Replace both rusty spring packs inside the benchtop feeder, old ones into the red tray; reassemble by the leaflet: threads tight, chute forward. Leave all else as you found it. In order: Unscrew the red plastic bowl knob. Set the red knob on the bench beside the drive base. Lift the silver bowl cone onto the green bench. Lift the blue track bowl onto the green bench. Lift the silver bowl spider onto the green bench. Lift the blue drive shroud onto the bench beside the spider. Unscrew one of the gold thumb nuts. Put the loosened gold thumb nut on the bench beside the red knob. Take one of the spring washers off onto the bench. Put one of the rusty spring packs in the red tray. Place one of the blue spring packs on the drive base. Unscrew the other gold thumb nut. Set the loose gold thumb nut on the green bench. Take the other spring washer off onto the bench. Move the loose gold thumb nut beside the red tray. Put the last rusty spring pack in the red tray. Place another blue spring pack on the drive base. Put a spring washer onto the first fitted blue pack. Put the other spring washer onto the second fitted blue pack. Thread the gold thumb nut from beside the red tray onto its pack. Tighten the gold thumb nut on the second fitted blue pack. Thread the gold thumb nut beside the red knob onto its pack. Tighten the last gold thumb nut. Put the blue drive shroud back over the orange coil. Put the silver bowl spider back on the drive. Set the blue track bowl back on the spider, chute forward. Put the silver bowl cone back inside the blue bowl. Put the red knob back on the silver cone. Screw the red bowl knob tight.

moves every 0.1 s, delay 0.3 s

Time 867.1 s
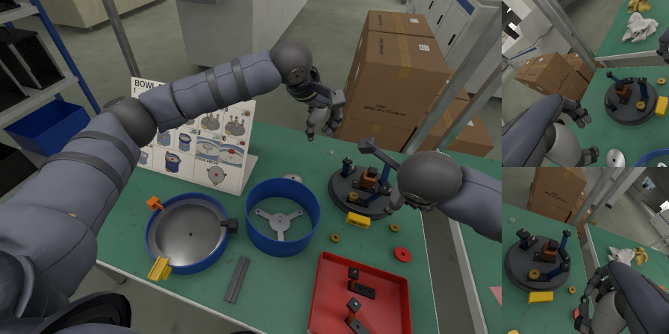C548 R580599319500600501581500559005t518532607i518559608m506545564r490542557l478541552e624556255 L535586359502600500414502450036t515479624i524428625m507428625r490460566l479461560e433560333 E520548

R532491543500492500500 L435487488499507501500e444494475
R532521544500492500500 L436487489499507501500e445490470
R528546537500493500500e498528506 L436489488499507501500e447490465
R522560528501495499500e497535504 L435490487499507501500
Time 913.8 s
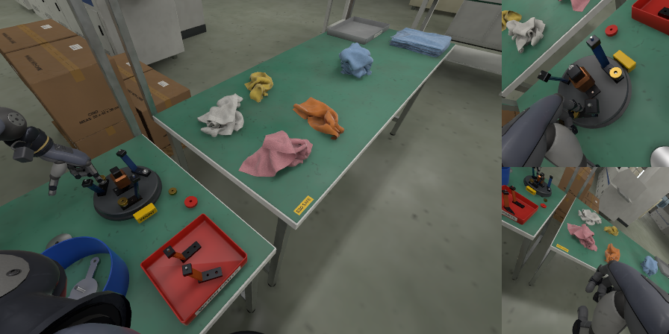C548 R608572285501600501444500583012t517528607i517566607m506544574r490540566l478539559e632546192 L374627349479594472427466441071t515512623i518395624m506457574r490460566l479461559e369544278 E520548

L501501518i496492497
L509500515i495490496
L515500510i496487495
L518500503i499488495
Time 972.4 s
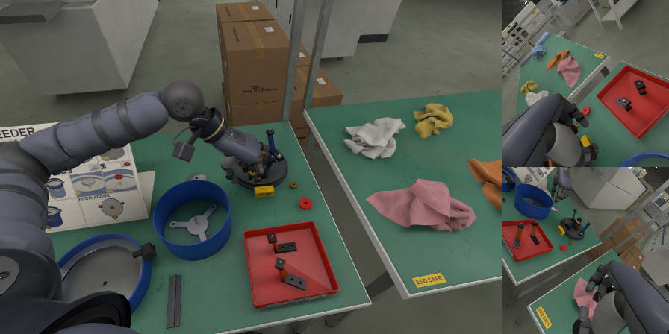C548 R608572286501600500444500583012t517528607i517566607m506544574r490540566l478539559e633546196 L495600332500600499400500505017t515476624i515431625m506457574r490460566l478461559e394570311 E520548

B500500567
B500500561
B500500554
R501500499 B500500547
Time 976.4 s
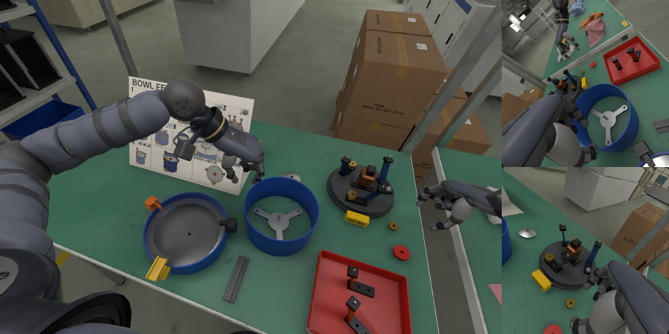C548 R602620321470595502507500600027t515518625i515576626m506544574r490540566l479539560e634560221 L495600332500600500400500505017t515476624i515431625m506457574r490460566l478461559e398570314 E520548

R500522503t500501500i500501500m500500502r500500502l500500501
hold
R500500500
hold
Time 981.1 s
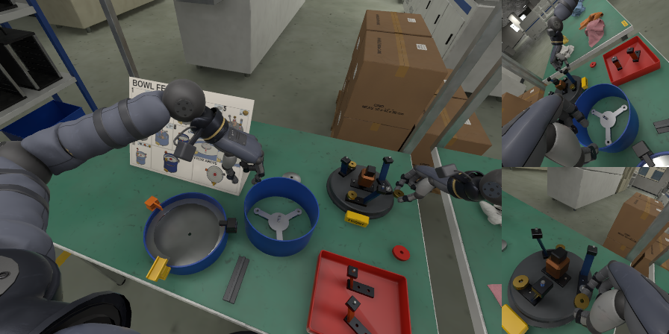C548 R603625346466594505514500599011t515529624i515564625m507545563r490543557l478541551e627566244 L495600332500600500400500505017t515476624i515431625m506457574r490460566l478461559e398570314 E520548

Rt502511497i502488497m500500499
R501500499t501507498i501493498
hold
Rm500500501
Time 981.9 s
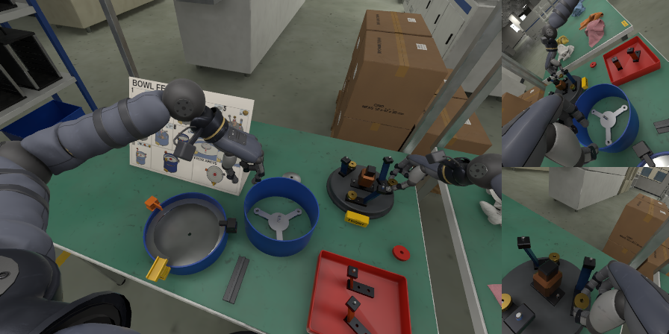C548 R603628352466594504513500599011t516529624i515564625m507545563r490543556l478541551e625568248 L495600332500600499400500505017t515476624i515431625m506457574r490460566l478461559e398570314 E520548

R500506500
R500506500
R500504499500506500500
R500501499500514500500
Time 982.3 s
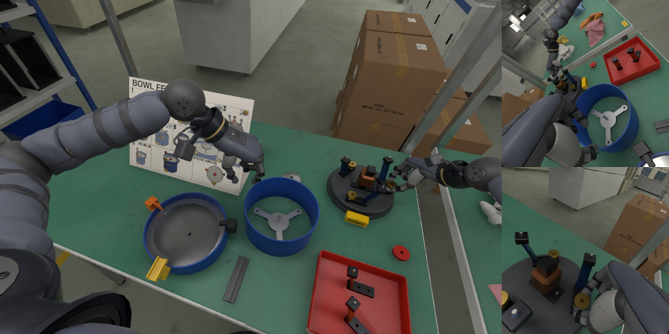C548 R604631352466594504513500599011t516529624i515564625m507545563r490543556l478541551e624570248 L495600332500600499400500505017t515476624i515431625m506457574r490460566l478461559e397570314 E520548

R500501498500518500500t500509498i501492498
R500501498500518500500
R499501499500518500500
R499501499500519500500t501510498i501490498e500500499
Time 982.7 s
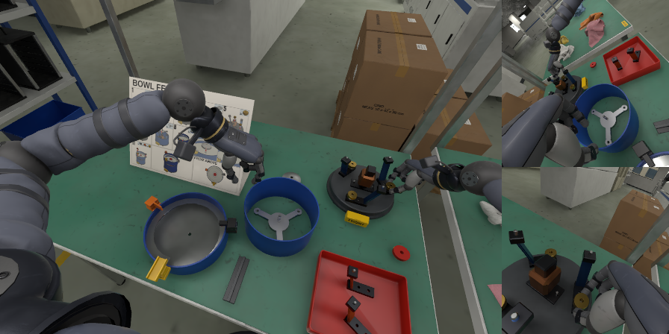C548 R604632353467594509526500597011t516528624i515564625m507545563r490543556l478541551e625569247 L495600332500600500400500505017t515476624i515431625m506457574r490460566l478461559e398570314 E520548

R500501499500519500500t501512497i501489497m500500499
R500501499500518500500t502513496i502487496
R499502499499518500500t502512497i502489497
R499501499499519500500t502513496i502488496
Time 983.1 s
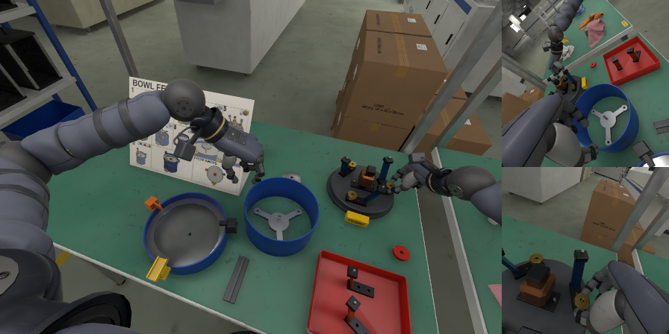C548 R604632352471594518551499586011t515529624i515564625m507545563r490543556l478541551e625569246 L495600332500600500400500505017t515476624i515431625m506457574r490460566l478461559e398570314 E520548

R499501499500519500500t502515496i502486496
R499501499501518500500t502517495i502484495
R500501500500512500500t502515496i502486496
R500501500t502517495i502485495
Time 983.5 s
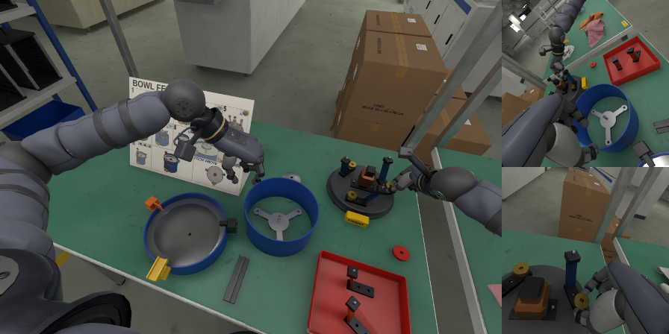C548 R604632352477594525572500569010t516529624i516563625m507545563r490543556l478541551e623573248 L495600332500600500400500505017t515476624i515431625m506457574r490460566l478461559e398570314 E520548

hold
hold
Rt501509498i501491498
R500500500t500501500i500499500
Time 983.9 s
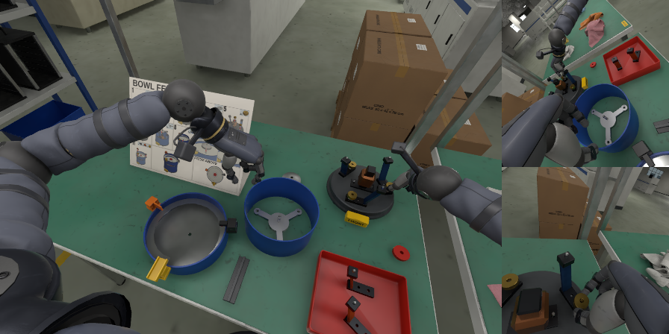C548 R604632352481594528581499558010t515529624i515563625m507545563r490543556l478541551e622574249 L495600332500600500400500505017t515476624i515431625m506457574r490460566l478461559e398570314 E520548

Rt500499500i500501500
R500498500
R500489500t500499500i500501500
R500476500t500502500i500498500m499499512r500498510l500498508e505487499
R500462500500499500500t500507499i501493499m499499510r500498509l501498507e506482500
R500453500499498500500t500510498i501491498m500500504r500499503l500499503e507478499
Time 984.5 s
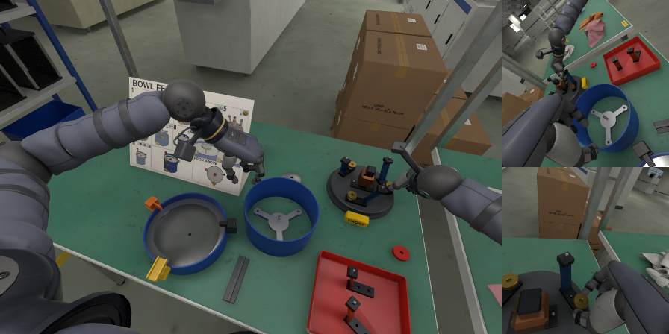C548 R603631352481594528581500559013t515527624i515565625m507545562r490543556l478541551e622573249 L495600332500600499400500505017t515476624i515431625m506457574r490460566l478461559e397570314 E520548

R500443500498496501500t500502500i500497500m500500503r500500503l500500503e507474499
R500435499497493501500t500494501i499508501m500500502r500500502l500500502e506471500
R500432499495489501500r500500502l500500502e505469500
R500433498493485501500m500500502r500500501l500500501e502469504
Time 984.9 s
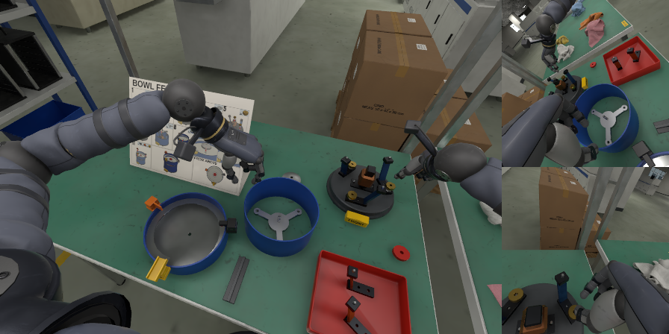C548 R604611352479594526579500561002t515534623i516558624m506544570r490541563l478539557e625564249 L495600332500600499400500505017t515476624i515431625m506457574r490460566l478461559e398570314 E520548

R500438498491478501500t500490500i500510500m500500501e499470507
R500447497489472500500t500497500i500503500
R500466497487469499500t500491500i500509500
R500488497487468498500t500498500i500502500
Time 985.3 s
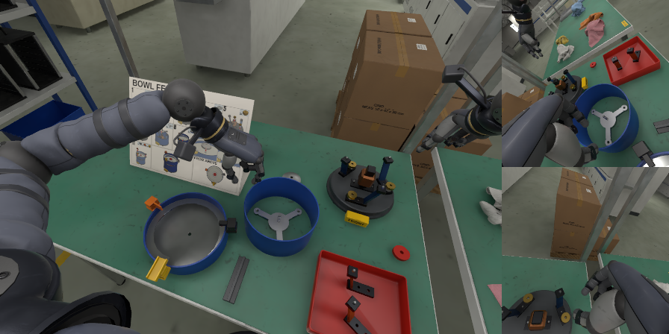C548 R604583351474596512563508577015t515525624i515568626m506543574r490540566l478539560e627551250 L495600332500600500400500505017t515476624i515431625m506457574r490460566l478461559e398570314 E520548

R499516497488468496500t500490500i500510500
R499538496489470495500t500484500i500516500
R499556497490475495500t500476500i500523500
R499564497493481496500t500475498i500524498
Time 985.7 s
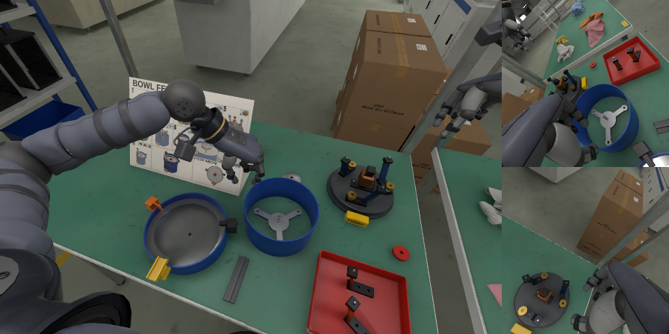C548 R604577348478596482523523594026t515518625i515576626m506543574r490540566l478539560e623546257 L495600332500600500400500505017t515476624i515431625m506457574r490460566l478461559e398570314 E520548

R500568498496488497500e496526502
R500565498498493498500e497523500
R500557499499496499500
R500547499500498499500
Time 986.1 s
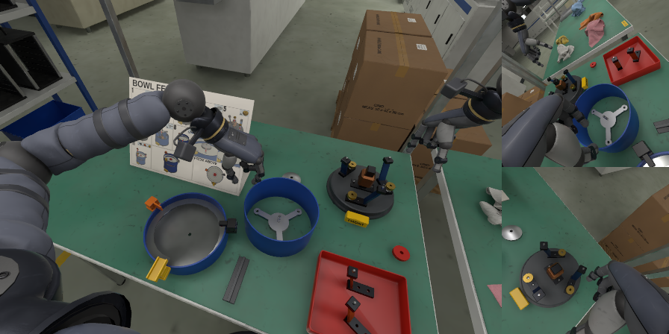C548 R604603346492594466497533594068t515491623i515604624m506543574r490540566l478539560e620556261 L495600332500600500400500505017t515476624i515431625m506457574r490460566l478461559e398570314 E520548

R500527500
hold
hold
hold
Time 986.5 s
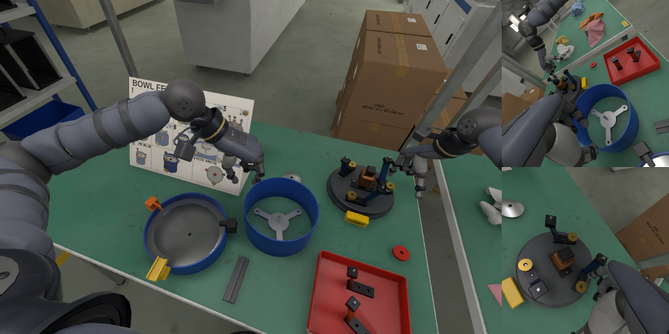C548 R604623346494593465493535594071t515488623i515605624m506543574r490540566l478539560e618564261 L495600332500600499400500505017t515476624i515431625m506457574r490460566l478461559e397570314 E520548

hold
R500500500
hold
hold
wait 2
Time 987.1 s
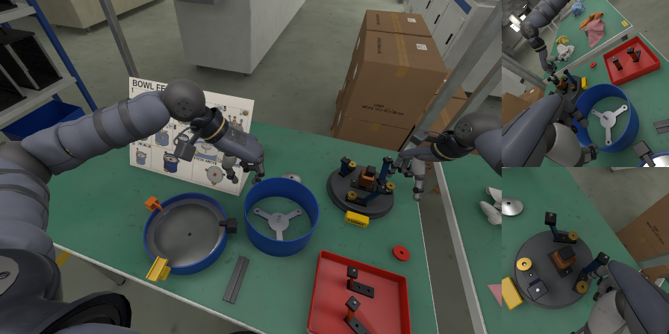C548 R604623346494594465494534594071t515488623i515605624m506543574r490540566l478539560e618564261 L495600332500600500400500505017t515476624i515431625m506457574r490460566l478461559e398570314 E520548

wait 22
R500506500
R500511499500500501500
R500513499
R500510500
R499507500
R500502500
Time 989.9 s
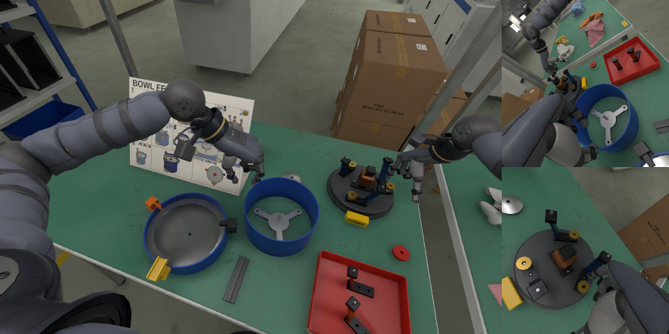C548 R604626346494594465493534594071t515488623i515605624m506543574r490540566l478539560e618566261 L495600332500600500400500505017t515476624i515431625m506457574r490460566l478461559e398570314 E520548

hold
hold
hold
hold
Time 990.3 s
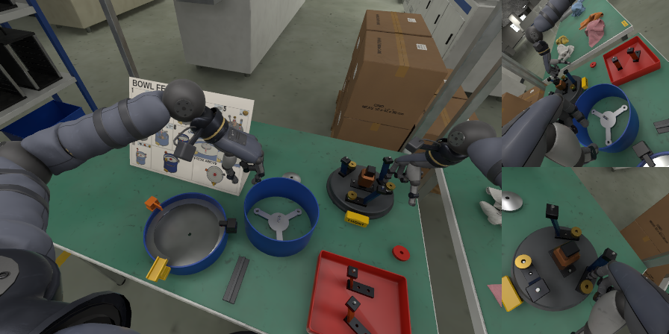C548 R604628346493594465493534594071t515488623i515605624m506543574r490540566l478539560e617567261 L495600332500600500400500505017t515476624i515431625m506457574r490460566l478461559e398570314 E520548

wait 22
R507499494
R514498487
R512499483
R505500483
R497500484
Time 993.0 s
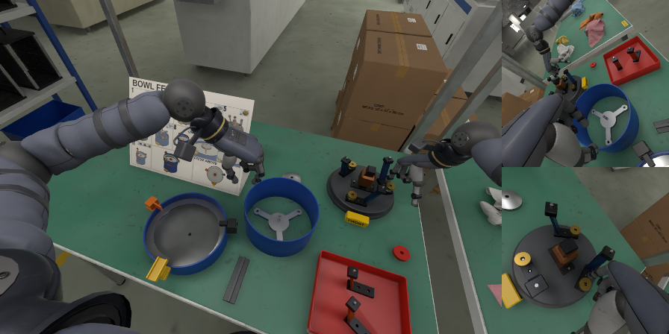C548 R607627343494594465493534594071t515488623i515606624m506543574r490540566l478539560e619567258 L495600332500600499400500505017t515476624i515431625m506457574r490460566l478461559e398570314 E520548

R491500486
R485500492i502497501
R481500498i505497501
R479500504i507499501e496499508 L498500500
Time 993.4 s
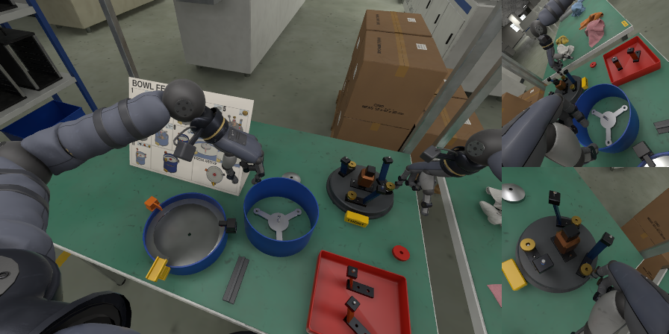C548 R607627337494594466494534594072t515488623i512607623m506543574r490540566l478539560e623567252 L495600332500600499400500505017t515476624i515431625m506457574r490460566l478461559e397570314 E520548

R482501510i507505500e494498511
R492500515i504507499
R500500516i502507498
R508500512i499503499
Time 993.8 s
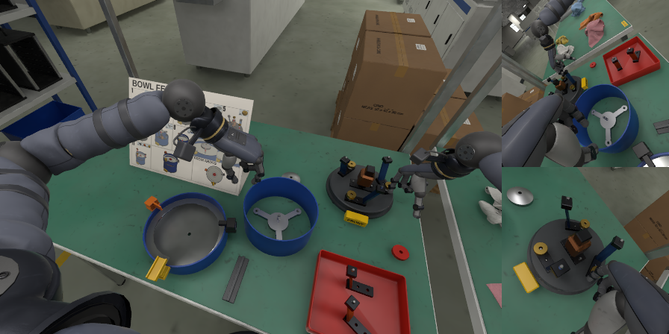C548 R601627338494594465494534594069t515488623i517600625m506543574r490540566l478539560e622566254 L495600332500600500400500505017t515476624i515431625m506457574r490460566l478461559e397570315 E520548

R513499507i497500499
R516499501i498501499 L501499499
R515500496i497499500
R512501490i497497501
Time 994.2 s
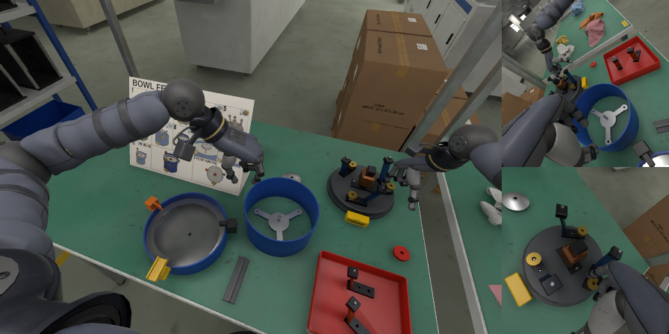C548 R603627343493593465493534594072t515488623i519607623m506543574r490540566l478539560e619566258 L495600332500600499400500505017t515476624i515431625m506457574r490460566l478461559e397570314 E520548

R507501486i497494502
R499500485 L500500499
R492500487i500493502
R486500492i502495502
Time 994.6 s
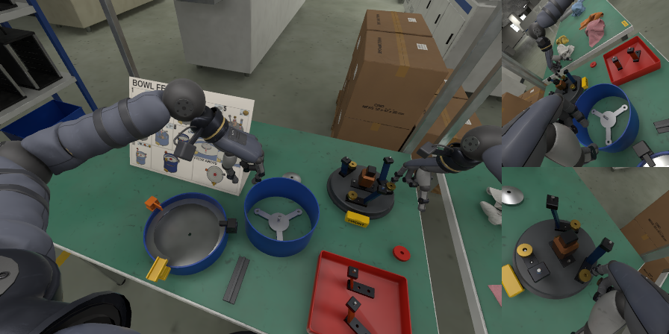C548 R608628340493594466494534594073t515488623i514609622m506543574r490540566l478539560e621566255 L495600332500600499400500505017t515476624i515431625m506457574r490460566l478461559e397570314 E520548

R482500498i503497501 L498500500
R481500504500499500500i505500501
R484500510i505504499
R491500514i504506498
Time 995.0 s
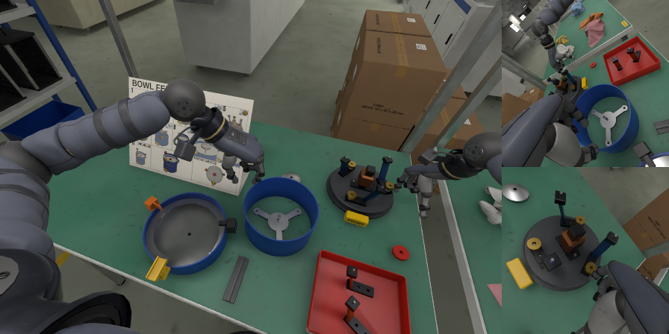C548 R604628336494594465494534594068t515488623i512599625m506543574r490540566l478539560e623567252 L495600332500600500400500505017t515476624i515431625m506457574r490460566l478461559e397570314 E520548

R499500516i503507498
R507500514
R513499510i499504499
R517499502i499499500 L501500500
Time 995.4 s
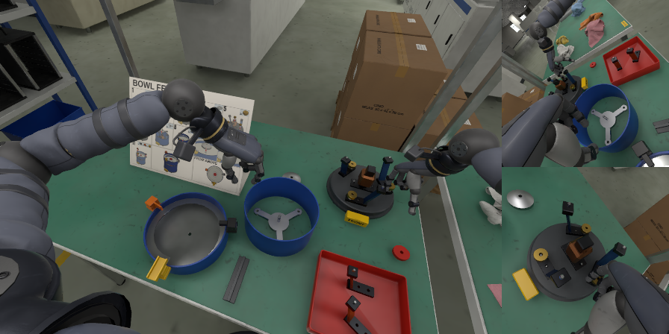C548 R600628341494594465493534594068t515488623i518599625m506543574r490540566l478539560e620567257 L495600332500600500400500505017t515476624i515431625m506457574r490460566l478461559e398570314 E520548

R517500495i496496501
R514501489i495492502
R509501485i495487504e509496487
R500501484i498483505
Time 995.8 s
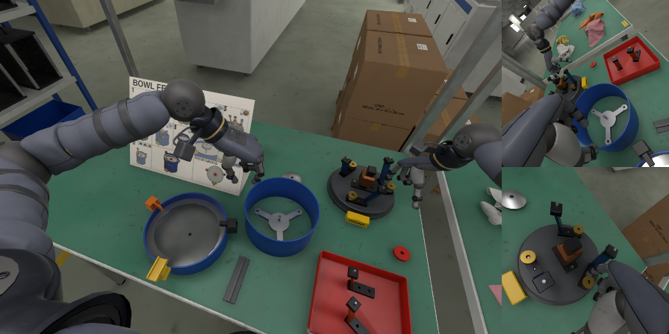C548 R606627342494594466493534594073t515488623i520609622m506543574r490540566l478539560e620567257 L495600332500600499400500505017t515476624i515431625m506457574r490460566l478461559e398570314 E520548

R492500485i501484504
R486500491i501495501
R485500497i500508498
R485501505i500513497
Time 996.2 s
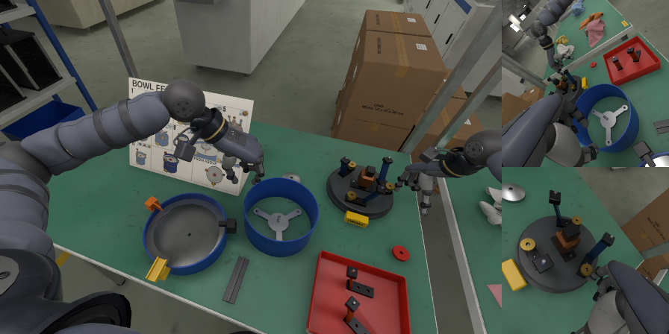C548 R606628337494594466494534594065t515488623i515594626m506543574r490540566l478539560e623566253 L495600332500600500400500505017t515476624i515431625m506457574r490460566l478461559e397570314 E520548

R488500510
R493499514i501509498
R498500518i501511497
R507500520i500511496
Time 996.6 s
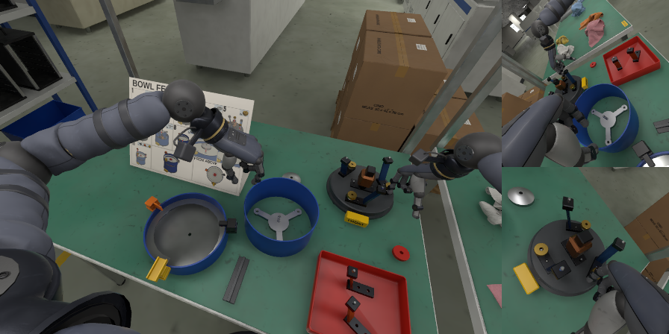C548 R600628338494594465494534594067t515488623i515597626m506543574r490540566l478539560e622567254 L495600332500600500400500505017t515476624i515431625m506457574r490460566l478461559e397570314 E520548

R513501518i499507497
R510500510i499502499
R504499502i499500500
R501499499
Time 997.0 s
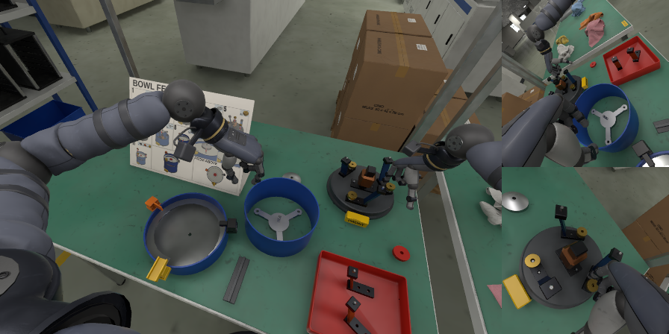C548 R602628345494594465493534594072t515488623i516606624m506543574r490540566l478539560e618567260 L495600332500600499400500505017t515476624i515431625m506457574r490460566l478461559e398570314 E520548

hold
hold
hold
hold
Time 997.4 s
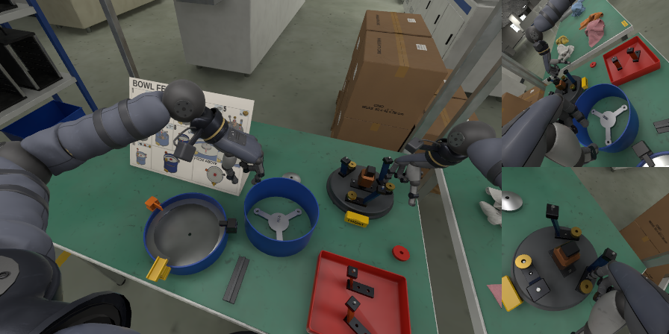C548 R603628346494594466494534594071t515488623i515605624m506543574r490540566l478539560e617567261 L495600332500600500400500505017t515476624i515431625m506457574r490460566l478461559e397570314 E520548

R500500500
hold
R500500501
hold
R500500500
hold
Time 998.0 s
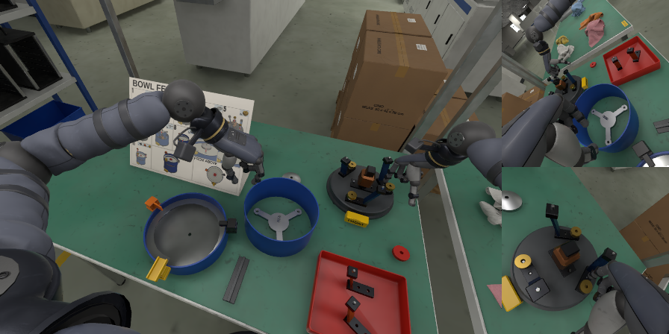C548 R603628346494594466494534594071t515488623i515606624m506543574r490540566l478539560e617567261 L495600332500600500400500505017t515476624i515431625m506457574r490460566l478461559e397570314 E520548

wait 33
R501500499
R508499493
R514498487
R512498484
R504500483
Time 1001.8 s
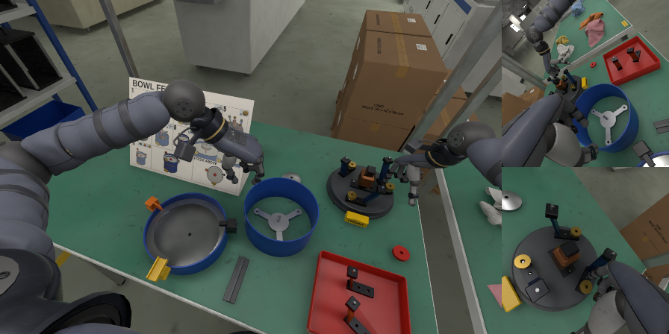C548 R604628345494594466493534594071t515488623i515606624m506543574r490540566l478539560e618567260 L495600332500600499400500505017t515476624i515431625m506457574r490460566l478461559e397570314 E520548

R497500484
R491500487e507497490
R486500492i503497501
R482500498
